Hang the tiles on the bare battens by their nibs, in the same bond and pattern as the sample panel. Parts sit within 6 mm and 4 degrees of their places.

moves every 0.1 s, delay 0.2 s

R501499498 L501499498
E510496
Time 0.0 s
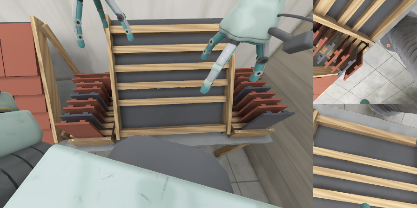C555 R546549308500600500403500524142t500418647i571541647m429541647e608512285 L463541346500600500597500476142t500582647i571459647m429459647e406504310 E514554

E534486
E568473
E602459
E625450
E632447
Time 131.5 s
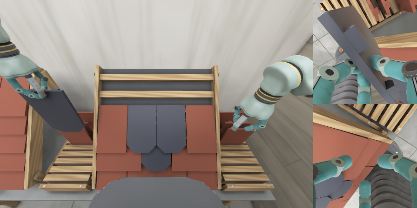C543 R592597318499600504500504400041t500472646i525514647m475514647e640554269 L393567334501600497500503600005t500516646i503495645m493495643e370534272 E500542

R553497467499501499500 L574478502
R552497467 L574481503497500500500
R552497467498500499500 L574484504497500500500
R550497467 L574488506496500500500e543487539
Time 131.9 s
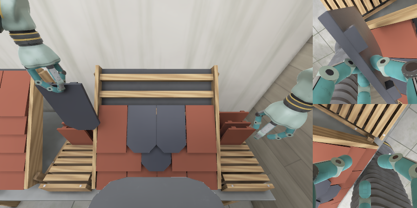C543 R610596307499600502500502400041t500472646i525514647m475514647e647554248 L418560335500600493500507600005t500517646i503495645m493495643e381526284 E500542

R548497468 L574492508e547490540
R542497472499500500500 L574495509497500499500e550493540
R536497476 L575497509497500499500e553497539
R527497482 L574498509496500499500i471520471e556499537
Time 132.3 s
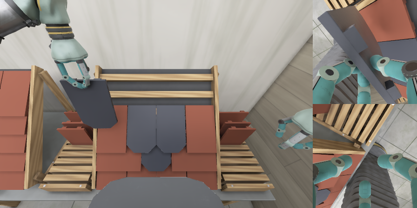C543 R625595298500600501500501400041t500472646i525514647m475514647e648554233 L440558338500599490500510599005t500516646i503495645m493495643e394522296 E500542

R519498486 L574499509e560501536
R511498491499500499500 L574501508496500500500e563501532
L574501507e565502529
R501498497 L572502506497500500500e566502524
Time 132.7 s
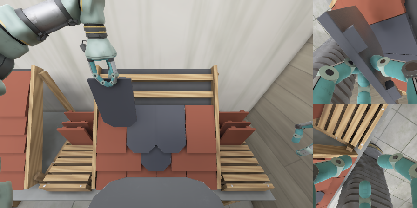C543 R632595293499600500500500400041t500472646i525514647m475514647e648554226 L463559341500599486500514599005t500516646i503495645m493495643e411523308 E500542

L569501505497500499500e565502520
L563502503497500499500e562502515
L556501502497500499500e557501510
L547501501e550501507
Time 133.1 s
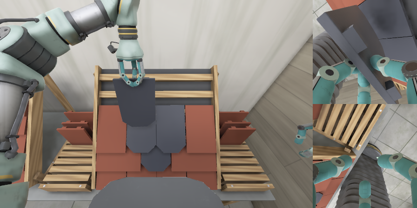C543 R633595293500600499500499400041t500472646i525514647m475514647e648554226 L483560343500598483500517598005t500516646i503495645m493495643e426523313 E500542

L538500501e543501504
L528499500499500500500e535500502
L519498500e526500500
L511498499e519499500
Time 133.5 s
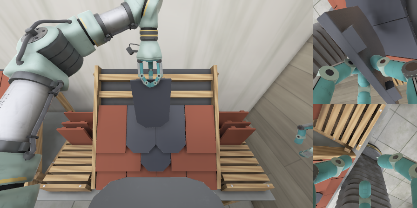C543 R632595293500600499500499400041t500472646i525514647m475514647e647554226 L499562345500598481500519598005t500516646i503495645m493495643e443524316 E500542

Le511499499
hold
Lt500474485i471521470
hold
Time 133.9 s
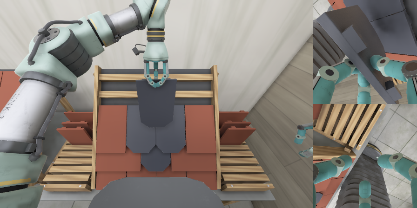C543 R632595293500600499500499400041t500472646i525514647m475514647e647554226 L502562345500598480500520598005t500516646i503495645m493495643e447524317 E500542

hold
hold
hold
R497498499 L497496497
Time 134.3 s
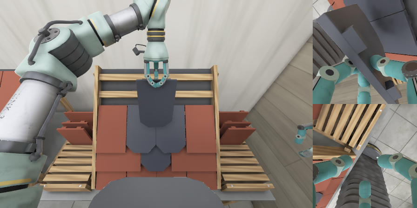C543 R632595293500600499500499400041t500472646i525514647m475514647e648554226 L502562345500598480500520598005t500517646i503495645m493495643e447524317 E500542

L496496496499500500500
hold
L497496497
hold
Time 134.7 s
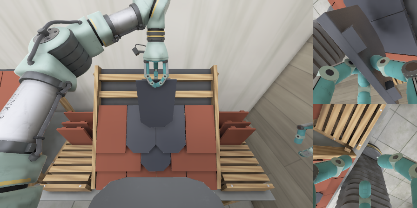C543 R632595293500600499500499400041t500472646i525514647m475514647e647554226 L502562345500598480500520598005t500517646i503495645m493495643e446524317 E500542

hold
hold
L499499498500500499500
L499503498
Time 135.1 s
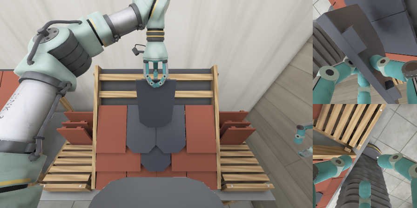C543 R632595293500600499500499400041t500472646i525514647m475514647e648554226 L502562345500598479500521598005t500517646i503495645m493495643e446524317 E500542

L498509498
L497514500500500499500
L497518505t500475485i471521469
L498519511501500499500
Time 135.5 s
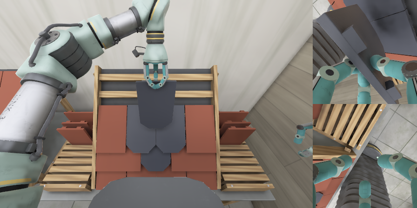C543 R632595293500600499500499400041t500472646i525514647m475514647e647554227 L502564345501598480501520598005t500517646i503495645m493495643e446526317 E500542

L498517520502500499500
L499514528504500499500
L499513534505500499500i472520472
L499513537507500499500
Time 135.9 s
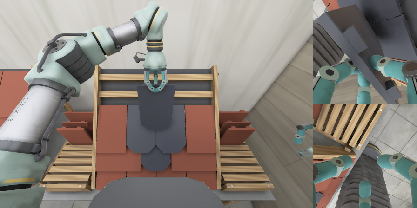C543 R632595293500600499500499400041t500472646i525514647m475514647e648554227 L502571349501598481501519598005t500517646i503495645m493495643e446530319 E500542

L498515537507500500500m525516478
L498518537507499500500t500473484
L498520535507499500500
L498521534508500500500t500470481
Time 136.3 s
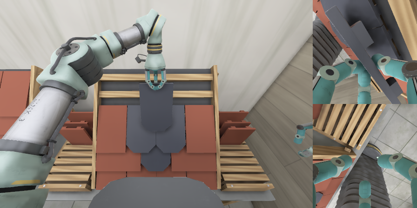C543 R632595293500600499500499400041t500472646i525514647m475514647e648554227 L502577362502599486501514599006t500520648i503495645m493496643e453533320 E500542

L498520530509500500500
L498520527510500500500
L498519524511500500500i473519473
L498518522512500500500
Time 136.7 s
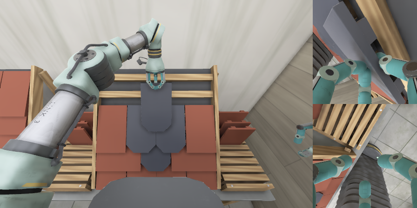C543 R632595293500600499500499400041t500472646i525514647m475514647e647554227 L502584372502600491501509600008t500522648i502494644m493495642e460537320 E500542

L499516519513500501500
L499514515513499501500
L499511511512499501500
L499508508512499500500
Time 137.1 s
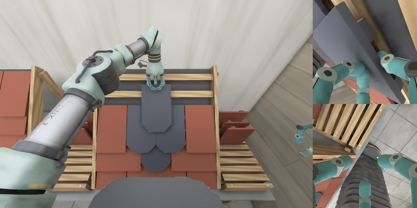C543 R632595293500600500500500400041t500472646i525514647m475514647e647554227 L502590378502600498501502600014t500526649i501491644m492493642e461541321 E500542

L499505505511500500500
L499503504511500500500
L498502503
hold
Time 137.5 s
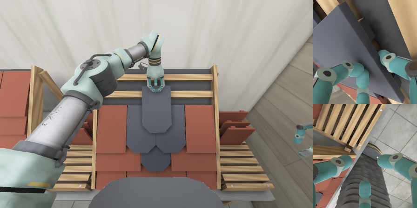C543 R632595293500600499500499400041t500472646i525514647m475514647e648554227 L502593379503600503501497600017t500528650i501490644m492492642e458543321 E500542

hold
hold
hold
L499501502505499501500t500463480i476519478m523517482
Lt500477489i492509492m509509494
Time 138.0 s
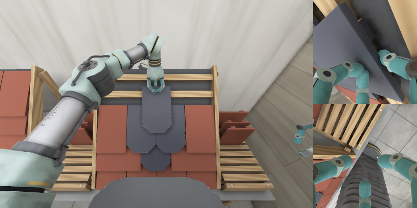C543 R632595293500600500500500400041t500472646i525514647m475514647e648554227 L502593380503600505501495600017t500528650i501490644m492491642e456544322 E500542

Lt500494495i512497501m491498502
L498500502t500501497i520493503m484494505
Lt500502497i522493503m482494505
Lt500503498i520495503m483495504
Lt500504499i510502501m491499501
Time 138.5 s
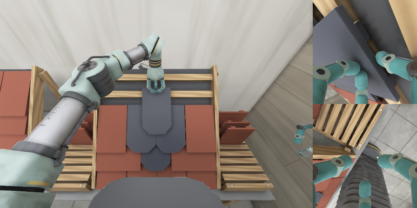C543 R632595294500600500500500400041t500472646i525514647m475514647e648554228 L502594381502600508500492600029t500526647i514484645m484486645e455544322 E500542

Li502504500m499502500
L498499500t500507501i498503500
L498495498t500505501i498501499m502501499
L497489496t500506502i498501500m502501500
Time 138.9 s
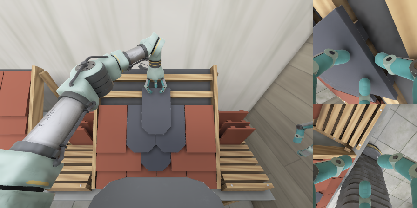C543 R632595294500600500500500400041t500472646i525514647m475514647e648554228 L502593381502599510500490599041t500524645i527485647m473485647e454544322 E500542

L494483492t500506502
L488478485t500505501m501500500
L480475477t500501500
L470476470499500499500t500498500
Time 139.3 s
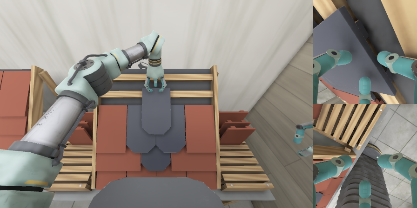C543 R632595293500600499500499400041t500472646i525514647m475514647e647554227 L501591380501600510500490600042t500530647i525486647m475486647e452542321 E500542

L460481465
L450488462498500500500t500498500
L442496460
L437502458e431509486
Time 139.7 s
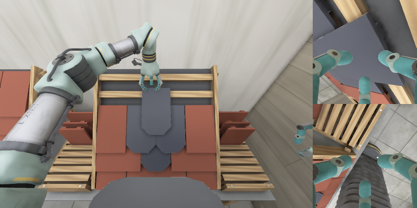C543 R632595293500600500500500400041t500472646i525514647m475514647e647554227 L492584372502600509500491600041t500529647i524486647m476486647e436538320 E500542

L435505457498500500500
L434506456498500500500
L434505456
L434506456498500500500
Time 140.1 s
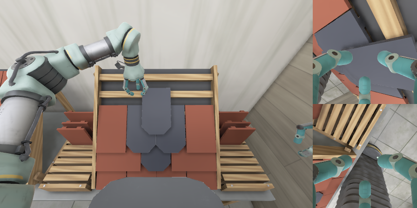C543 R632595293500600499500499400041t500472646i525514647m475514647e648554227 L474584359502600508500492600040t500528647i524486647m476486647e413541314 E500542

L434506456498500501500
L434506457
L435506457498500501500
L435506457498500500500
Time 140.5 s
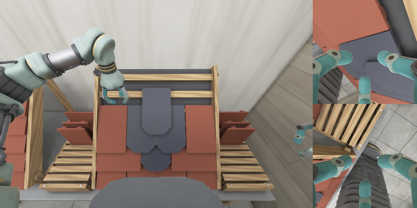C543 R632595293500600499500499400041t500472646i525514647m475514647e648554227 L456586348502600507500493600040t500528647i524486647m476486647e398543306 E500542

L435506457
L434506457498500500500
L434506457
L434506457498500501500
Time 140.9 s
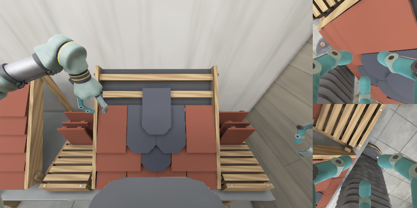C543 R632595293500600499500499400041t500472646i525514647m475514647e648554227 L437588335501600505500495600040t500528647i524486647m476486647e380545291 E500542

L435506457
L435506457498501501500
L435506457
L435506457498500500500
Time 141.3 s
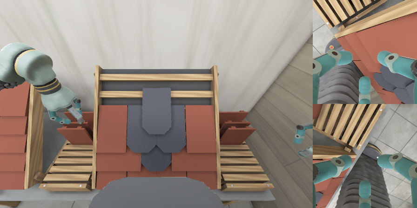C543 R633595293500600499500499400041t500472646i525514647m475514647e648554227 L414591321501600504500496600040t500528647i524486647m476486647e364548267 E500542

L435506457
L437506458
L440505460499500501500
L446505464499500501500
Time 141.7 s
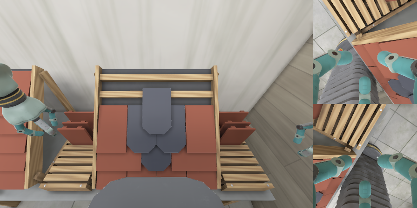C543 R633595294500600499500499400041t500472646i525514647m475514647e648554228 L394593308501600502501498600040t500528647i524486647m476486647e358552245 E500542

L455504470
L465503476498500501500
L476501484
L485500490
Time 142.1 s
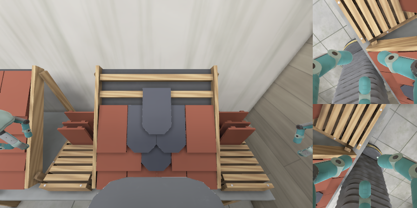C543 R633595294500600499500499400041t500472646i525514647m475514647e649554228 L378595297501600502500498600040t500528647i524486647m476486647e357556231 E500542

hold
L497499497500500500500
hold
L500499498
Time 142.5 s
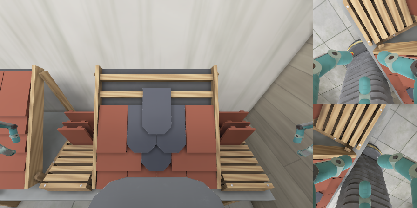C543 R633595294500600499500499400041t500472646i525514647m475514647e648554228 L373595294500600500501500600040t500528647i524486647m476486647e357556228 E500542

hold
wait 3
L501499501
hold
hold
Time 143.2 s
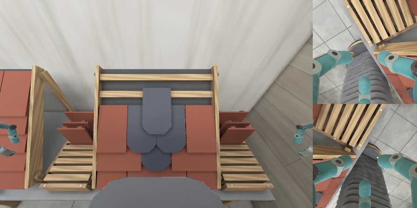C543 R633595294500600499500499400041t500472646i525514647m475514647e648554228 L372595294500600500501500600040t500528647i524486647m476486647e357556228 E500542

hold
hold
hold
B499500504
B497499513
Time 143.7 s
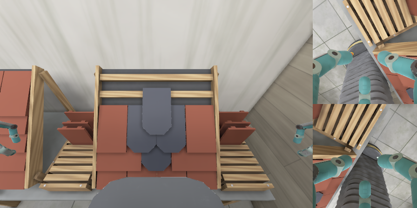C543 R633595294500600499500499400041t500472646i525514647m475514647e648554228 L373595294500600500501500600040t500528647i524486647m476486647e357556229 E500542

B495497524
B493496535
B491495545
B489494554
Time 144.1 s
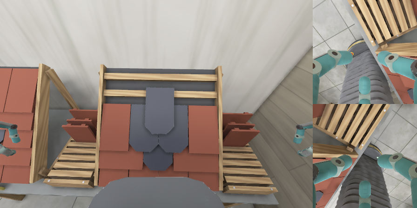C543 R633595293500600499500499400041t500472646i525514647m475514647e649554227 L373595294500600500501500600040t500528647i524486647m476486647e357556228 E500542

B487492562
B486491569
L501499499 B485491576
B484490581
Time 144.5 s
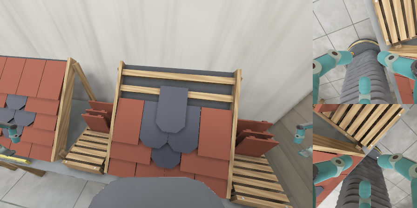C543 R633595293500600499500499400041t500472646i525514647m475514647e648554225 L373595294500600500501500600040t500528647i524486647m476486647e357556232 E500542

B483490585
B483489588
B483489589
B483489588
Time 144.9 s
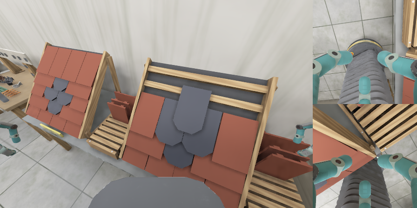C543 R633595294500600499500499400041t500472646i525514647m475514647e649554228 L373595294500600500500500600040t500528647i524486647m476486647e357556228 E500542

B483490586
B483490583
B484490578
B485491572
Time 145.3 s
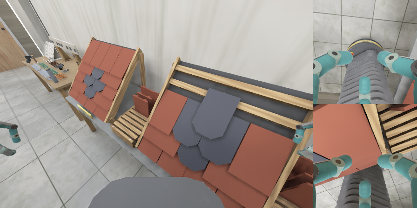C543 R633595294500600499500499400041t500472646i525514647m475514647e649554228 L373595295500600500501500600040t500528647i524486647m476486647e357556229 E500542

B487492566
B488493558
B490494549
B492496539
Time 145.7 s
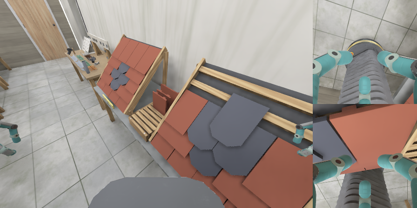C543 R633595294500600499500499400041t500472646i525514647m475514647e649554229 L373595295500600500501500600040t500528647i524486647m476486647e357556229 E500542

B495497529
B497498518
hold
hold
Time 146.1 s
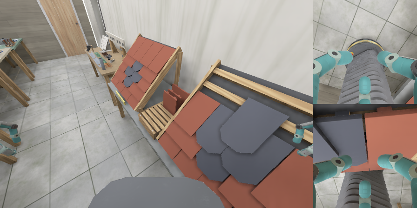C543 R633595294500600499500499400041t500472646i525514647m475514647e648554229 L373595295500600500501500600040t500528647i524486647m476486647e357556229 E500542

hold
hold
hold
E497499
